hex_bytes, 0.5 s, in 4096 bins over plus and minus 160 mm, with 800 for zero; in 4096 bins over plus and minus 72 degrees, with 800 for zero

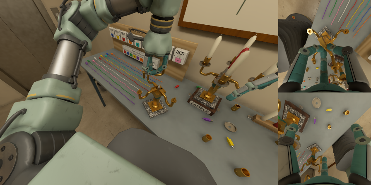R 364 221 168, 0 100 0, -65 0 -76, 142, tips 0 -82 146, 71 41 147, -71 41 147. L 50 220 322, -6 99 9, -21 -10 97, 5, tips 0 15 146, 6 -6 143, -5 -6 143. Base. Camera 498, 0 74 68, 100 1 0

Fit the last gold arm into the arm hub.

7E58307EB8057FF8000008008008008008008008008008008377FC7EF7FE7FD800F6A8008008008008008008008008008497CE7D0
